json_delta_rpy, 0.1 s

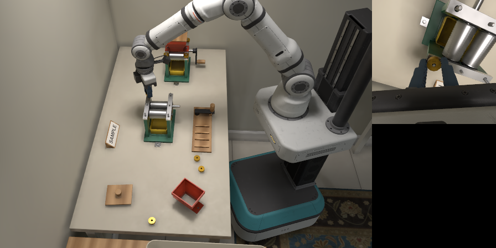R 604 -191 147, -1 1 -100, -15 99 1, 24. Base. Camera 711 799 1142, -16 -61 -77, -96 26 -1

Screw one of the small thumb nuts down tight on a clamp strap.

{"arm": {"grip": 0.35}}
